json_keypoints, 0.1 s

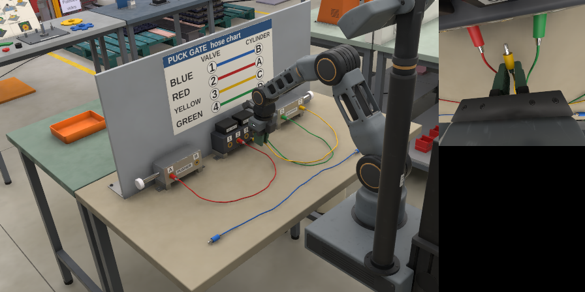R 554 0 61, 16 2 -99, 7 -100 -1, 13. Base. Camera -538 1022 911, 69 -53 -50, -64 -76 -9
{"arm": {"points": [534.6, -2.6, 179.1, 553.1, 16.0, 60.8, 555.4, -17.0, 60.6]}, "base": [0.0, 0.0, 0.000]}

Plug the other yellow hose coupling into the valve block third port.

{"arm": {"points": [536.2, -0.6, 177.0, 555.7, 10.7, 58.7, 556.3, -9.3, 58.6]}, "base": [0.1, 0.0, 0.000]}
